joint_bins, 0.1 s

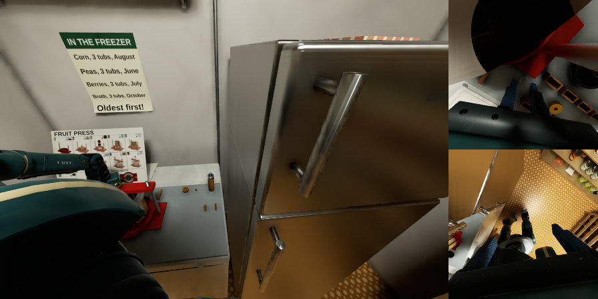R joints 150 45 -99 108 -38 108 -106, 282 -176 516, 0 1 -100, -9 -100 -1, 110. L joints 72 104 -112 76 -73 53 30, 185 689 42, 0 0 -100, -91 42 0, 25. Torso joints 489. Base. Head 34 34. Camera 103 50 586, 69 47 -55, 56 -83 0

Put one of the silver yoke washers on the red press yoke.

128 128 128 128 128 128 128 255 128 127 126 127 129 126 128 58 128 128 128 128 128 128
